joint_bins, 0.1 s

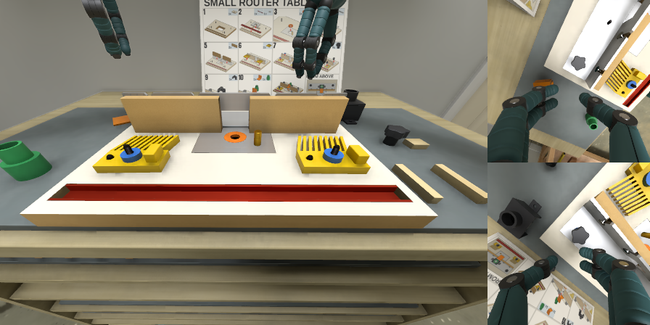R joints 94 47 -56 83 -97 101 97, 562 -137 128, 0 0 -100, -73 68 0, 32, tips 0 -25 145, 12 24 147, -12 24 147. L joints 103 66 -71 95 -83 93 -102, 528 217 165, 1 1 -100, -90 -44 -1, 31, tips 0 24 145, 12 -23 147, -12 -24 147. Torso joints 431. Base. Head 0 38. Camera 189 0 179, 79 0 -62, 0 -100 0

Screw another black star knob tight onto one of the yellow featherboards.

132 119 124 106 126 123 84 68 128 128 128 128 129 128 128 128 128 127 136 130 126 130 130 128 63 128 128 128 128 128 128 128 128 128 128 128 128 128 128 128
